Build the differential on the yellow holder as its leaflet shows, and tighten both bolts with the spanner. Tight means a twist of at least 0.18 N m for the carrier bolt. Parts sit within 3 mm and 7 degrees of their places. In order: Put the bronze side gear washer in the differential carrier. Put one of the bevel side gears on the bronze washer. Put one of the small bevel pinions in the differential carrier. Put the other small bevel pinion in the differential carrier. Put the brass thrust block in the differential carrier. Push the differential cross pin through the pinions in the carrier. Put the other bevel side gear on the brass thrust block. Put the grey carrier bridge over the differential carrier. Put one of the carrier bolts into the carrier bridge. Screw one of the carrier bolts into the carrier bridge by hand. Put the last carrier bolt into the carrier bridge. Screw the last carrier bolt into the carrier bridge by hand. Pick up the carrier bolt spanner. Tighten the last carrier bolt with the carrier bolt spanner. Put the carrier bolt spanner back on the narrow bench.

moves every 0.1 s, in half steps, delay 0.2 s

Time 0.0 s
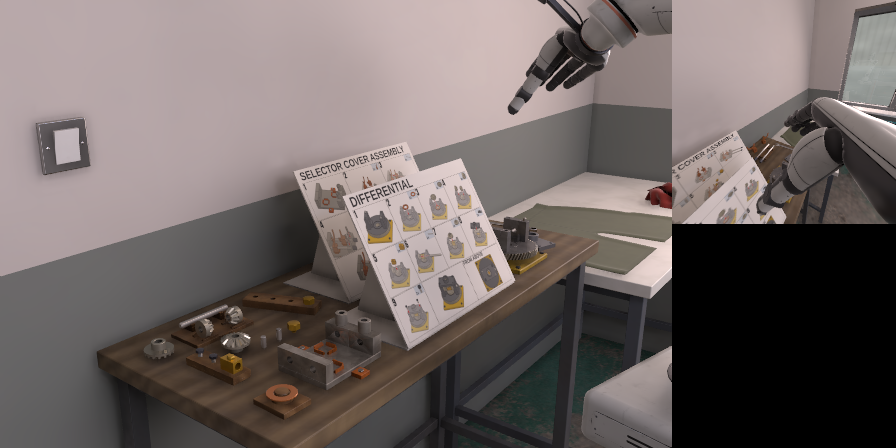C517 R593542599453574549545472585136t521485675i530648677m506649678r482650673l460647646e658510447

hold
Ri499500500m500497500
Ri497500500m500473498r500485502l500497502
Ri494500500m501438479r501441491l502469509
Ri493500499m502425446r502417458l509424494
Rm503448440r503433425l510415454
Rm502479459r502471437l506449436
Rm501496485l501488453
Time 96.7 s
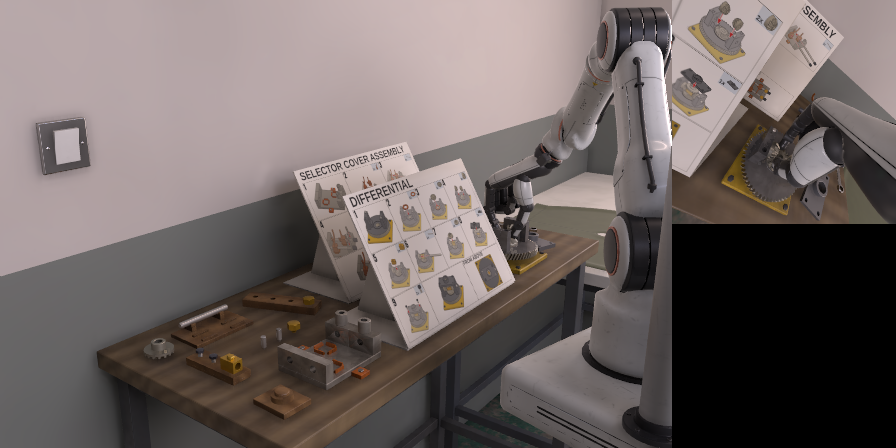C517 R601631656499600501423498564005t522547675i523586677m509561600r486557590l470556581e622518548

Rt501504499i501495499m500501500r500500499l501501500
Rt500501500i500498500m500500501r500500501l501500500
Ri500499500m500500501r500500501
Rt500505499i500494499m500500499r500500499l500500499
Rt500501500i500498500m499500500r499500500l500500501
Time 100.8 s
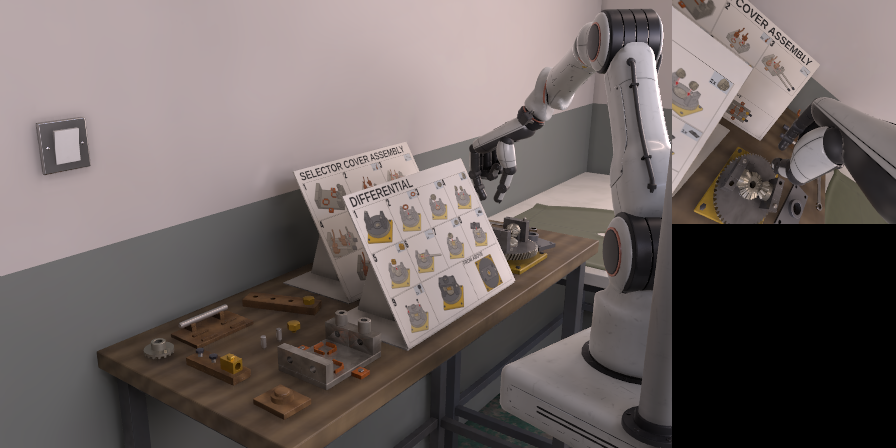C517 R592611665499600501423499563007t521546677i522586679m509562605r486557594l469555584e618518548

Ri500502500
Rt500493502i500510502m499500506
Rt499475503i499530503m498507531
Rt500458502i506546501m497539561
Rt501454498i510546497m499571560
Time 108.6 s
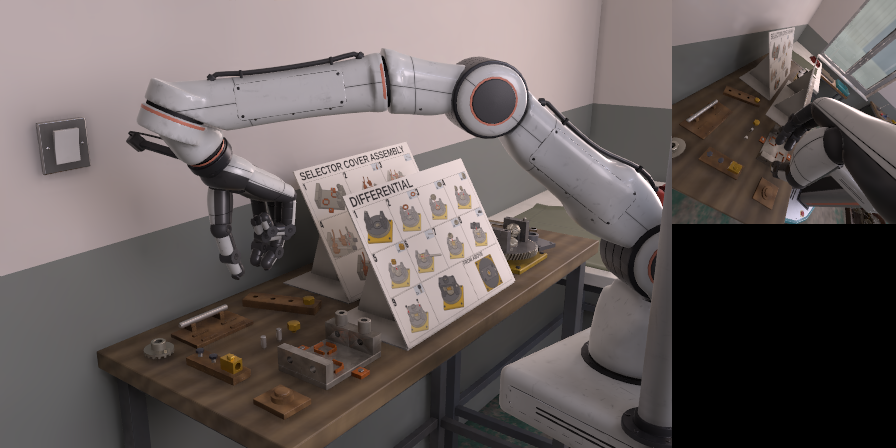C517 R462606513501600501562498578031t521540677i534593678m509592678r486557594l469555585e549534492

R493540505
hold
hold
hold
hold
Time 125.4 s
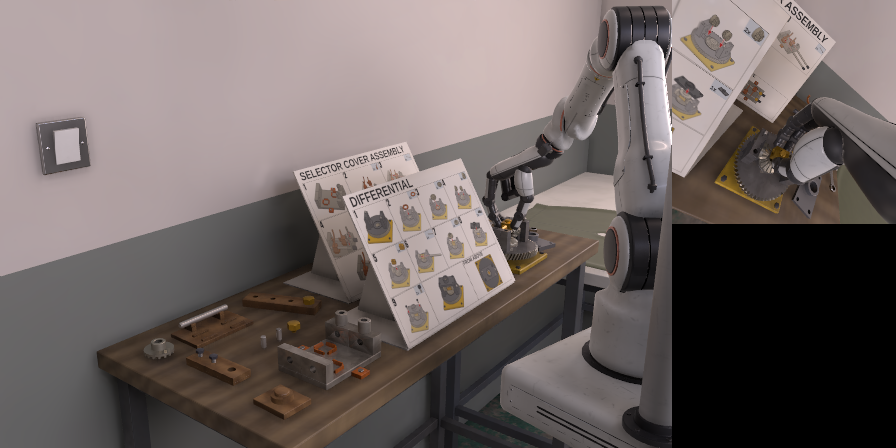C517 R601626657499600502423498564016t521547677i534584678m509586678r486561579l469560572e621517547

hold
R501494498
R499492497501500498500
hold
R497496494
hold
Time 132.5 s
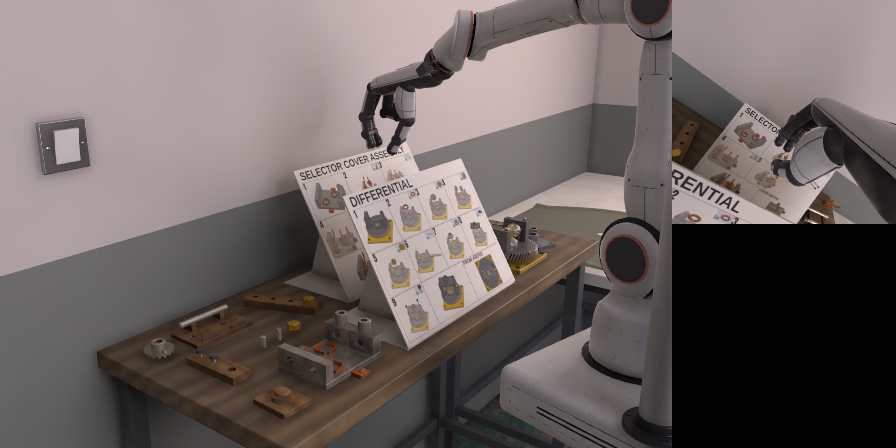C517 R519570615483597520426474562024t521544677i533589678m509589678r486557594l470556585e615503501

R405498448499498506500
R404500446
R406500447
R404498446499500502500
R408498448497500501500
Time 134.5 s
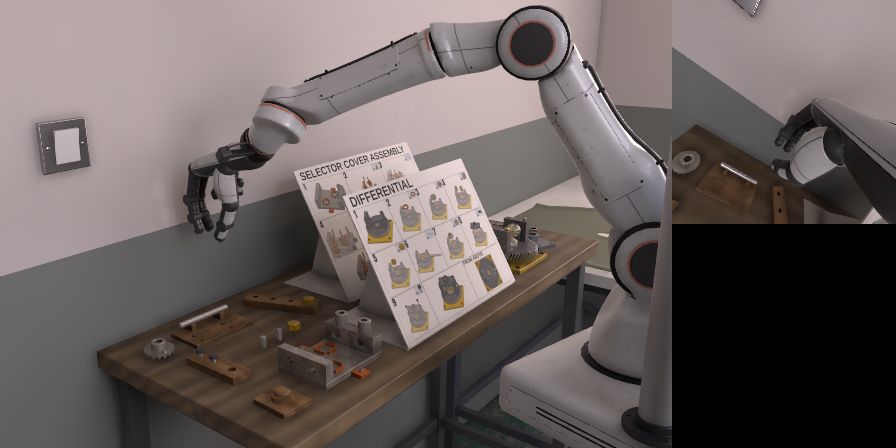C517 R440607570485598514426479564024t521544677i533589678m509589678r486557594l470556585e570518514

R504506500
hold
hold
hold
hold
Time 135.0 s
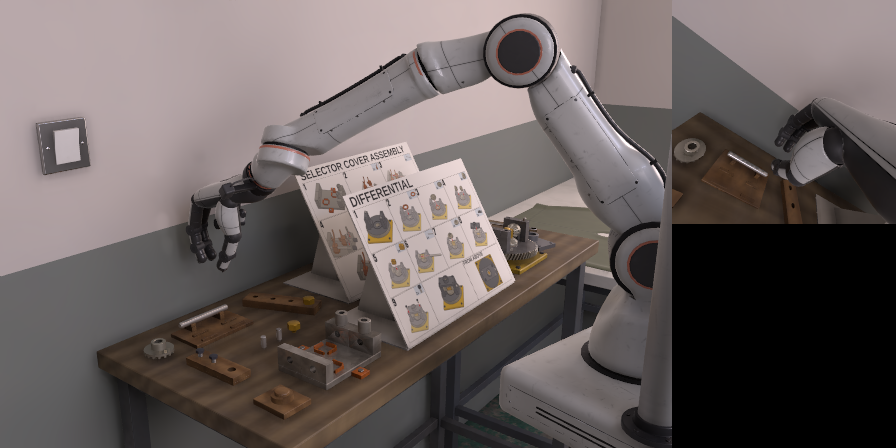C517 R440615571485598514426479564024t521544677i533589678m509589678r486557594l470556585e568519514

R505496503
hold
hold
hold
R505538498
R505574498499500502500
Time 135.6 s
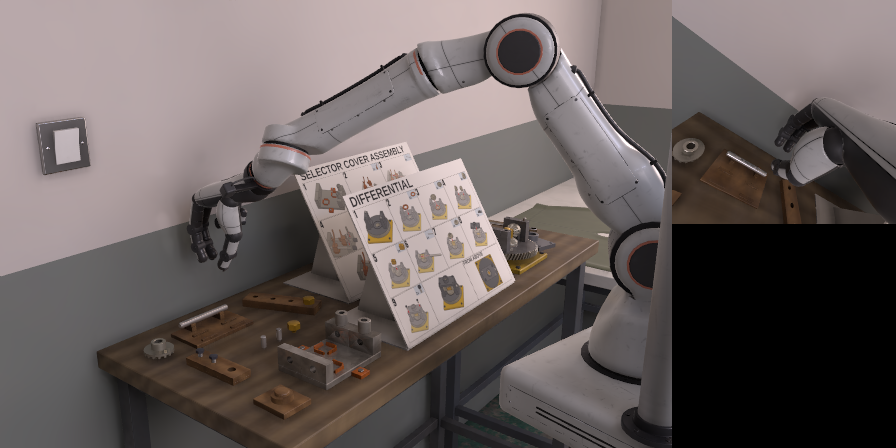C517 R440615571485598514426479564024t521544677i533589678m509589678r486557594l470556585e568519515

R505572498
R505544498
R504516497
R503504499
hold
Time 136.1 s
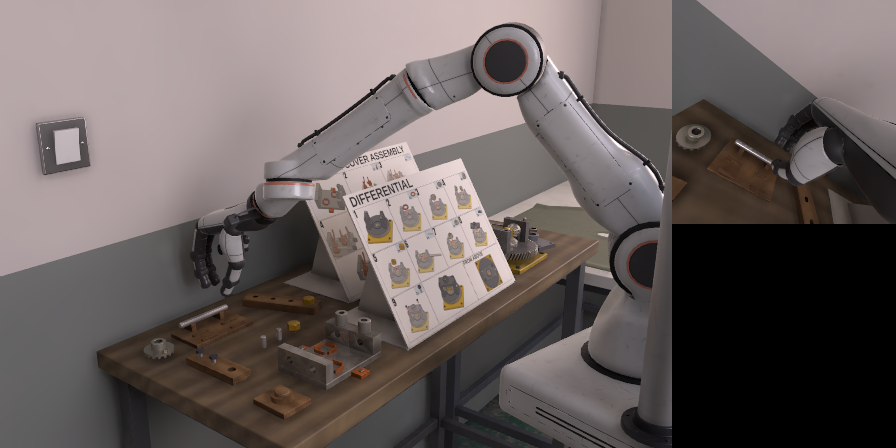C517 R441630571484598514426479564024t521544677i533589678m509589678r486557594l470556585e564522516

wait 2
R491506495
R481518492
R474532488500498500500
R476540489
R486540492
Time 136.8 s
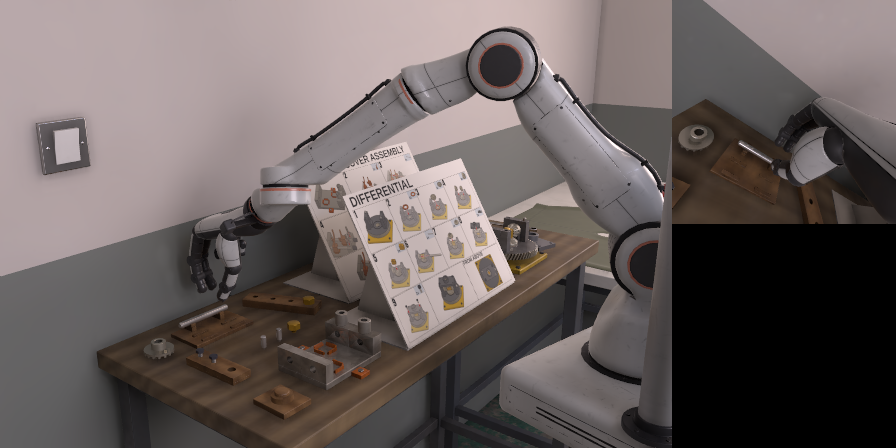C517 R438633570484598513426479564024t521544677i533589678m509589678r486557594l470556585e560526517

R496534495
R501522498
R503514499
hold
hold
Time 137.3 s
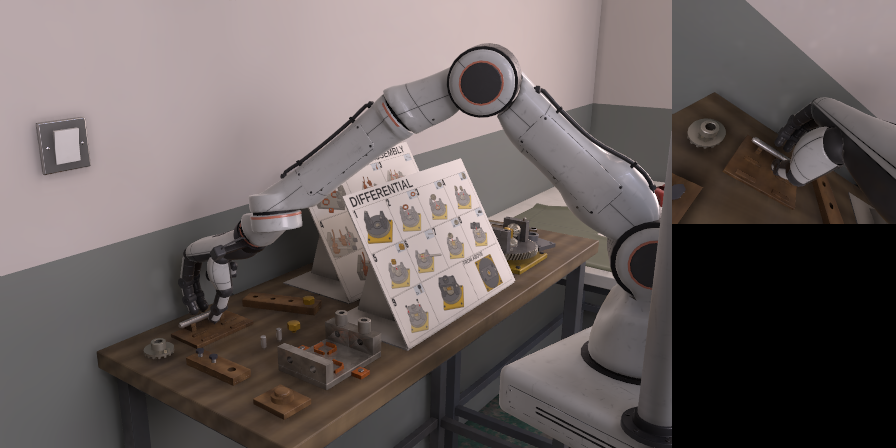C517 R435642568484598513425479563023t521544677i533589678m509589678r486557594l470556585e555530517

Rt500503500i500497500m500497500
Rt500505500i500494500m500495500
Rm500494500
Rt500506500i500494500m500494500
Rt500506500i500494500m500494500
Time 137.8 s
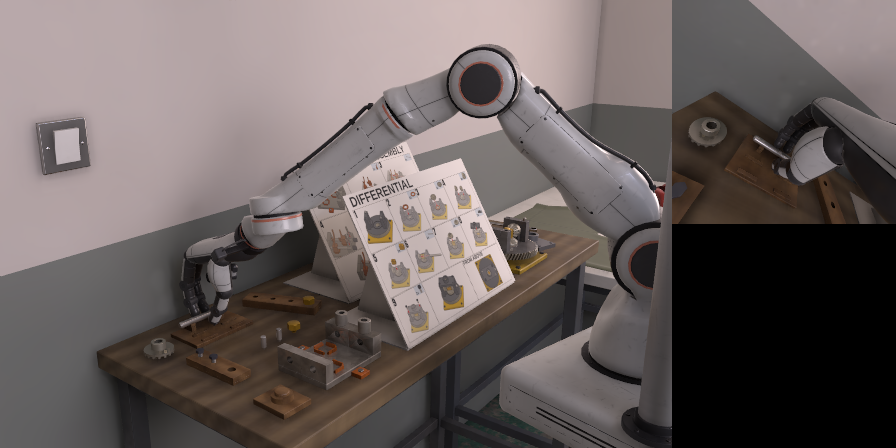C517 R435642568484598513425479563016t521547677i533584678m509584678r486557594l470556585e556530517

Rt501507500i500494500m500494500
Rt500504499i500499499m500500499
Rt501509497i499496498m500497498r500500499l500500499
Rt502515494i498492497m499493496r500500496l500500496
Rt502520493i498489496m499490495l501500496
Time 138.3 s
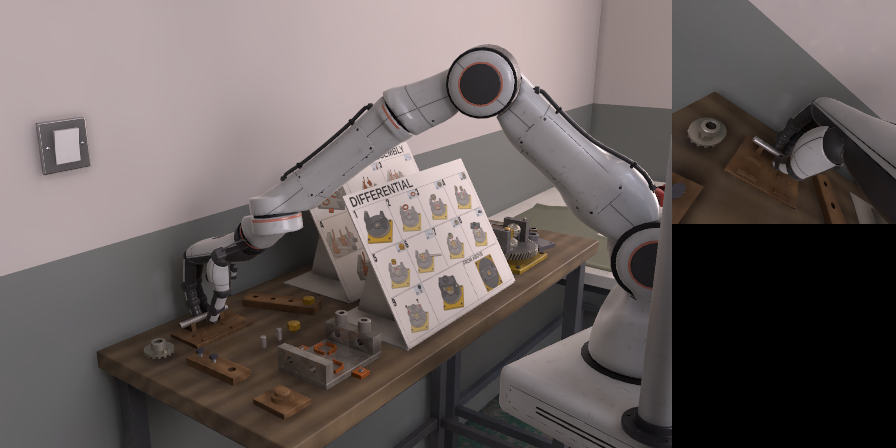C517 R435643568484598513425479563008t521551677i534581678m509581678r486557593l470556584e555530517

Rm499490496r500500496l501501496
Rr500500496l501501496
Rr500500496
Rr500501496l500501497
Rr500501496l500501497
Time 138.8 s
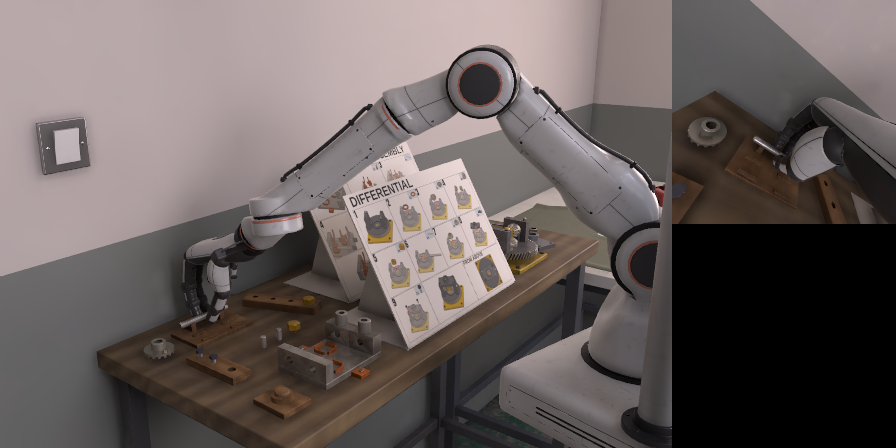C517 R434643568484598513425479563006t521552676i534579678m509579678r486557587l470557578e555530517

hold
Rr499501496l500501497
hold
R503490499
R503476499r500502499l500501499
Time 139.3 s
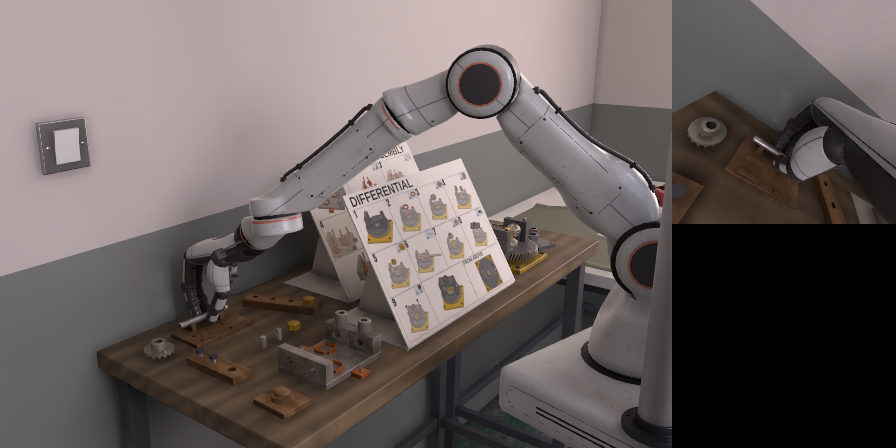C517 R434643568484598513425479563006t521552676i534579678m509579678r486559581l469559573e555530517

R502452501
R502434501
R503414499
R503402499
R501394498
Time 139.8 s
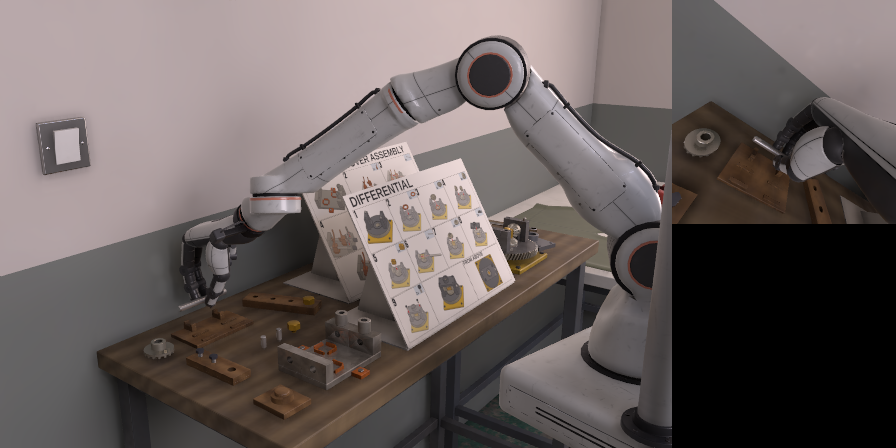C517 R434627568484598514426479563006t521551677i534579678m509579678r486560580l469560572e560525516

R503390499
R503392499
R502390501
R502392501
R502390501
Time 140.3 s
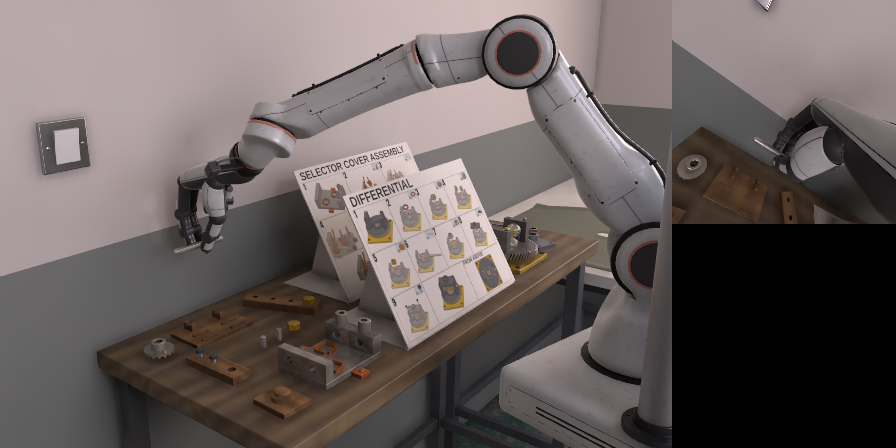C517 R434601568484598513425479563006t521551677i534579678m509579678r486560580l469560572e569518513

R510390503
R524394511
R548418529498500499500
R572446544
R588470552496500498500
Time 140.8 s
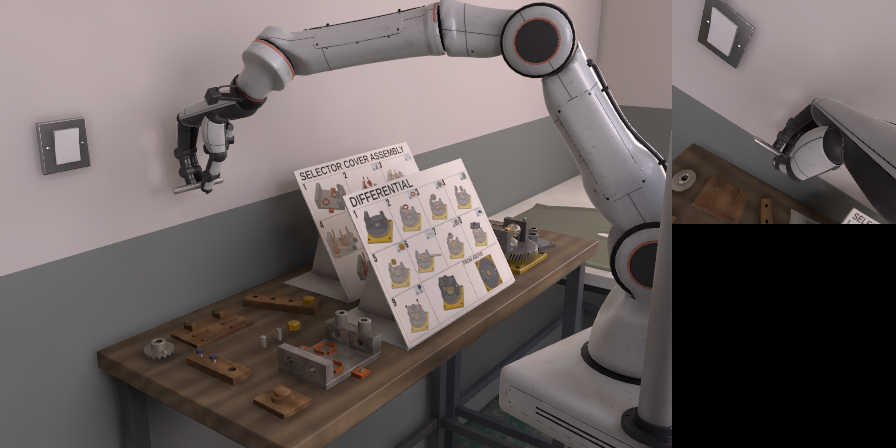C517 R439574571484598513425479563006t521551677i534579678m509579678r486560580l469560572e576514512

R594484553
R595494556497500496500
R595498556
R593498555497502496500
R593496555497502496500
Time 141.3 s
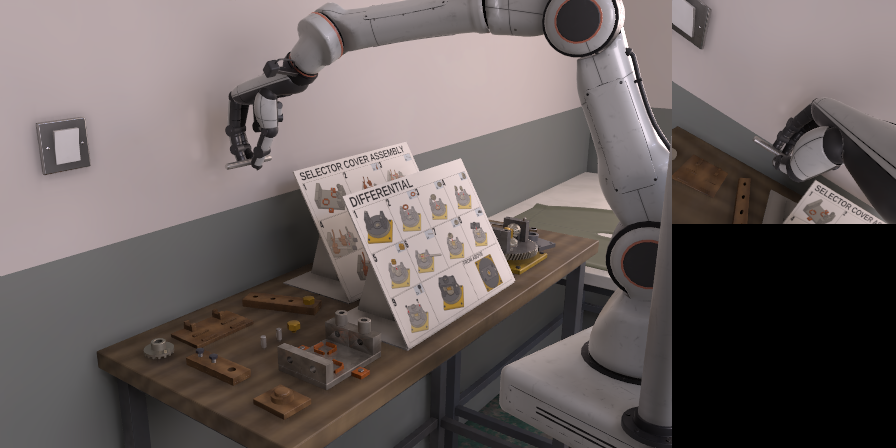C517 R466570587485598511425482563006t521551677i534579678m509579678r486560580l469560572e592507512

R595496556498500495500
R596496557
R593496555497500496500
R594498553
R595498556497500496500
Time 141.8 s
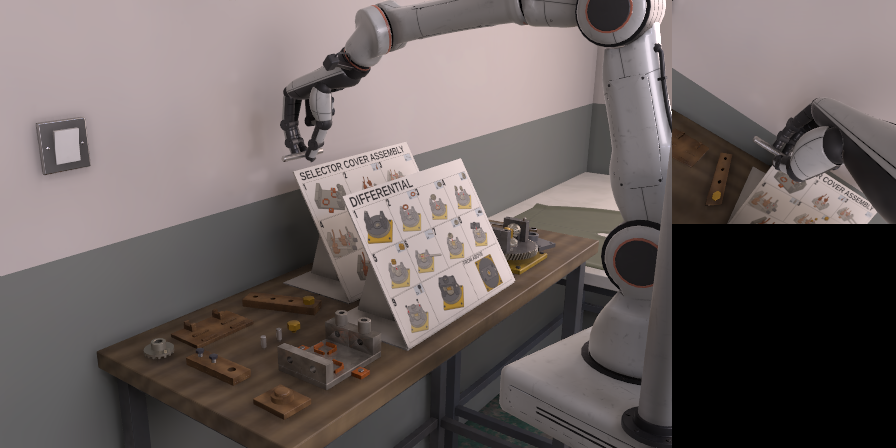C517 R489569601488599510424484563006t521551677i534579678m509579678r486560580l469560572e603505510

R591496554497500496500
R593498555498500495500
R594498553498502495500
R596498554497502496500
R591498554497500496500
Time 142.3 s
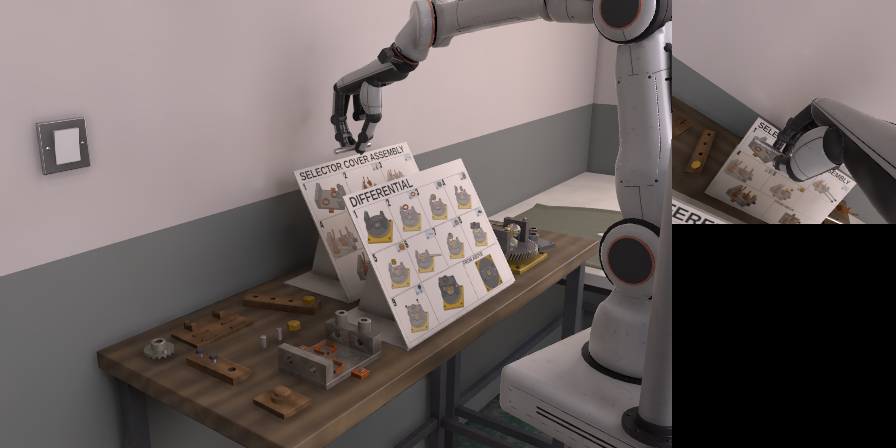C517 R514570617490599508424487564006t521551677i534579678m509579678r486560580l469560572e608504510

R593498555497500496500
R591496554497500496500
R593496555497500496500
R591500554497500496500
R591498554
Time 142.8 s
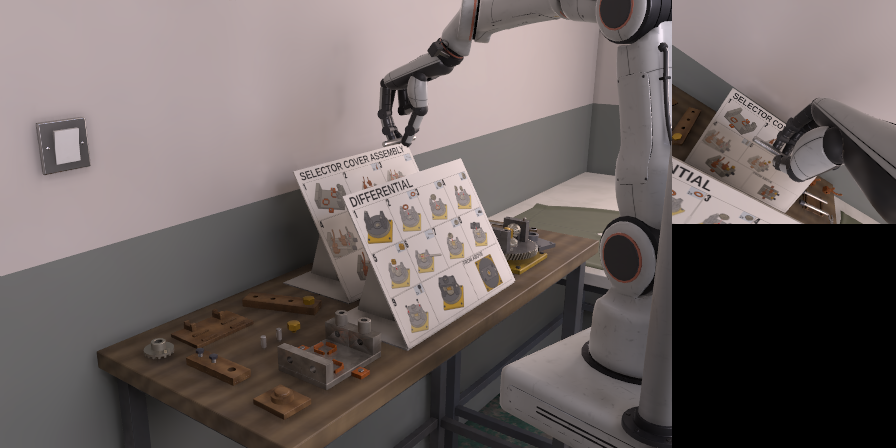C517 R539569632492600505423490564006t521551677i534579678m509579678r486560580l469560572e610505516

R594498553498500495500
R593498551
R593498551497502496500
R591498550497502496500
R594498549
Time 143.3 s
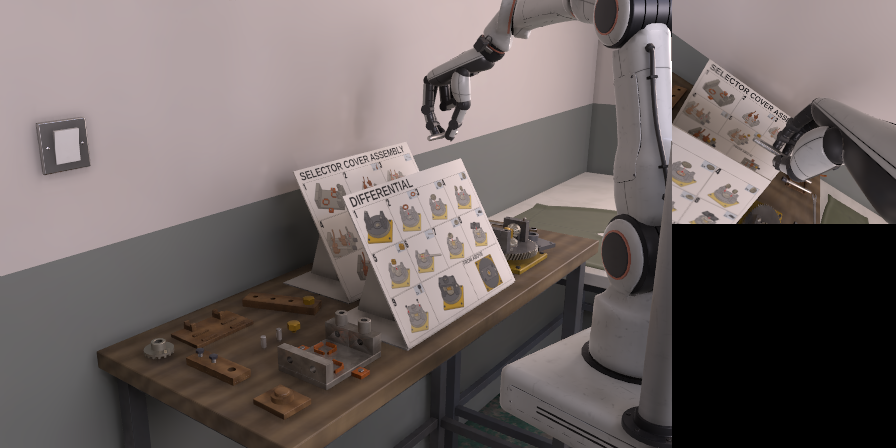C517 R565569647494600504423493564006t521551677i534579678m509579678r486560580l469560572e612507526

R592498548497500496500
R592498548
R594498549499500497500
R596498550498500495500
R594498549
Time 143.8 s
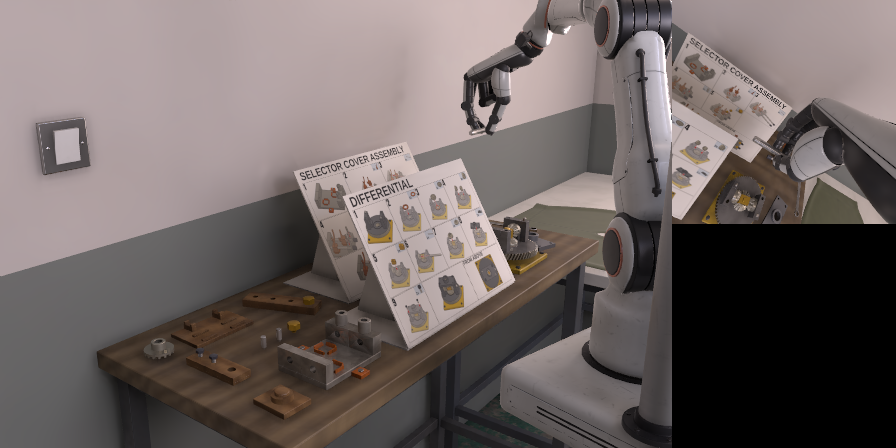C517 R593569663497600502423497564006t521551677i534579678m509579678r486560580l469560572e618513540

R585500544499500497500
R552498526
hold
hold
R497496494
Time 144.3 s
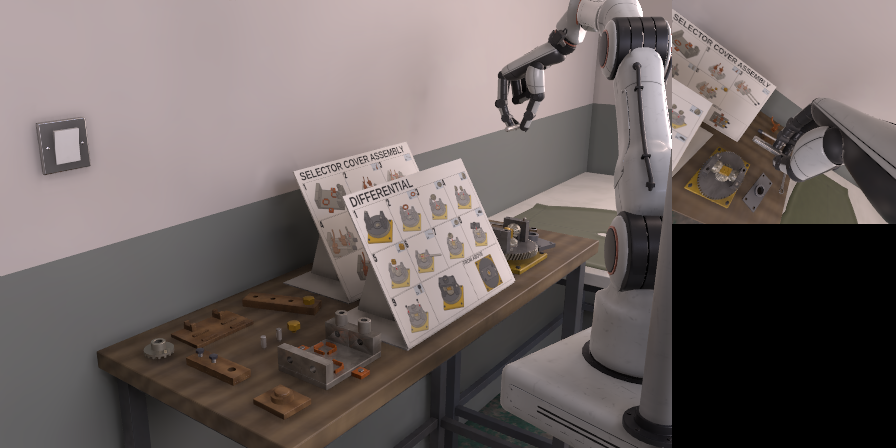C517 R608569671498600501423498564006t521551677i534579678m509579678r486560580l469560572e624522552

R505500498
R538508514499500497500
R569524528497500496500
R573554529
R556578519
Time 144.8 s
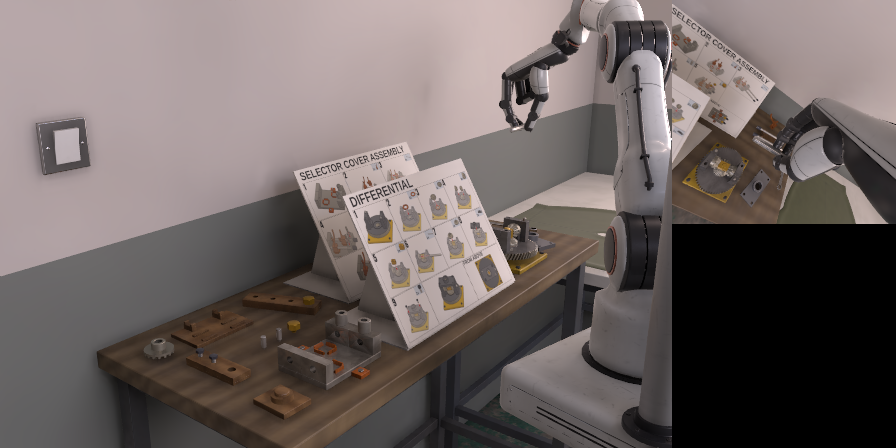C517 R615572674500600500423500564006t521551677i534579678m509579678r486560580l469560572e627526557

R528592511
R511602508
R500606509
R499604511
R499600511
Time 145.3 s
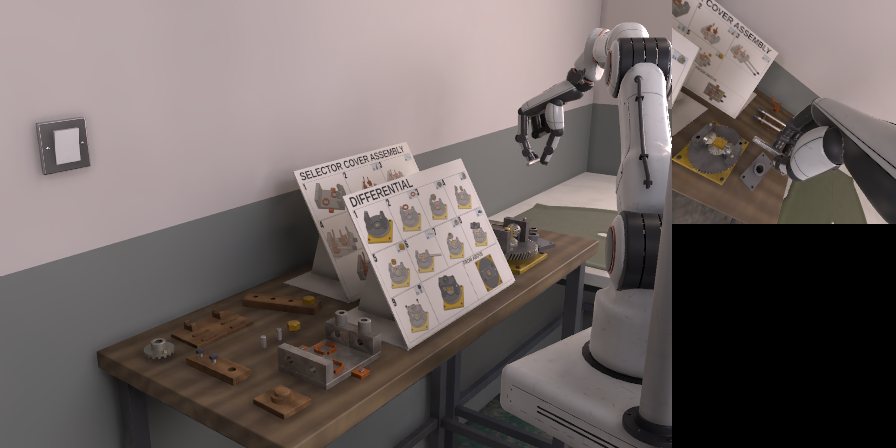C517 R623598679500600499423501564006t521551677i534579678m509579678r486560580l469560572e630531562

R499602511
R499600511
R497592510
R497566505
R497538501
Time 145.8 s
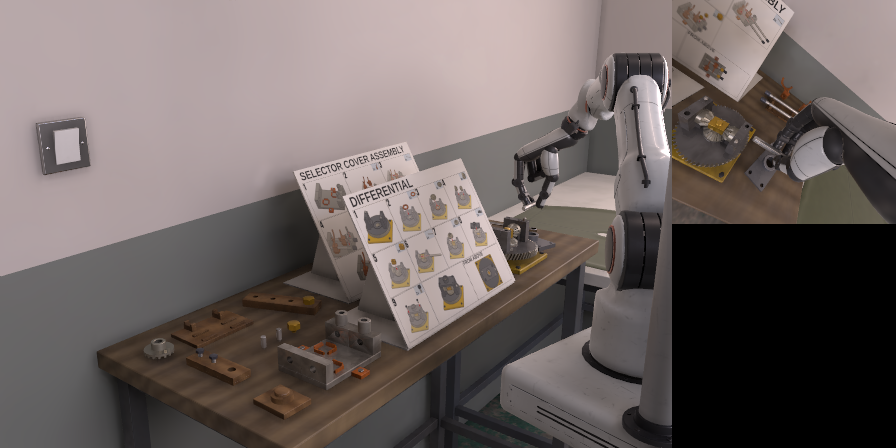C517 R624626683500600499423501564006t521551677i534579678m509579678r486560580l469560572e632539568

R498514499
hold
hold
hold
hold
hold
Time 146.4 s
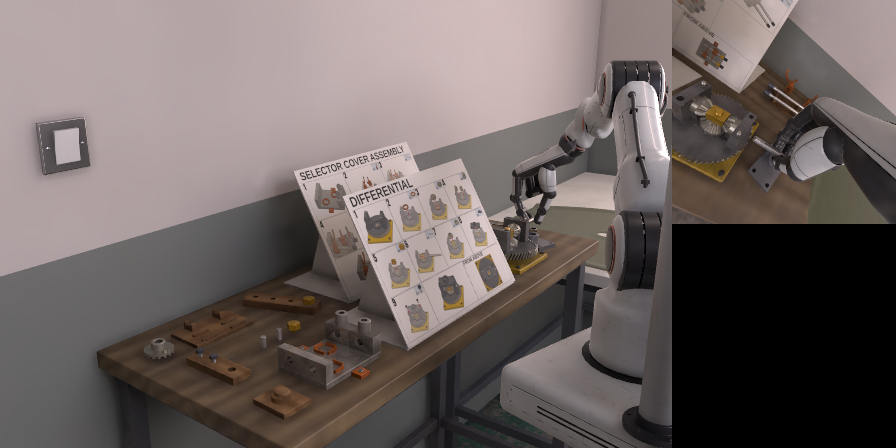C517 R623631684500600500423501564006t521551677i534579678m509579678r486560580l469560572e632540569

hold
hold
R497496494
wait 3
R497500494499502502500
R494502490
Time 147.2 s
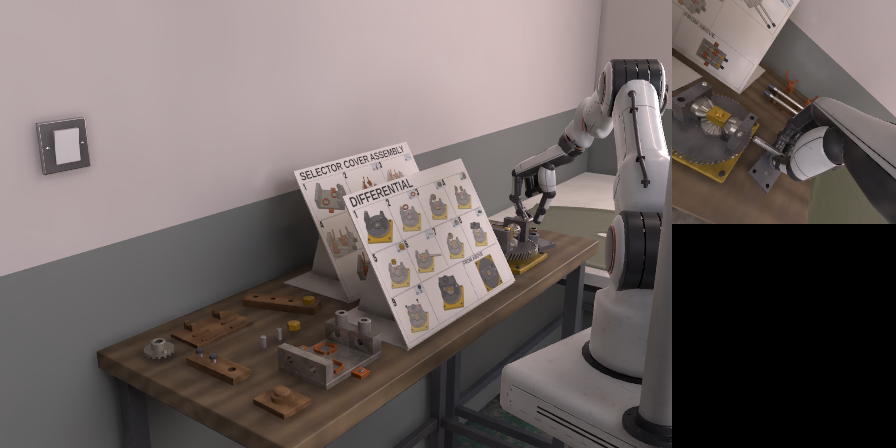C517 R623631683500600500423500564006t521551677i534579678m509579678r486560580l469560572e631540569

R493502487500502504500
R492500486
R495498488
R495496493
R497496494
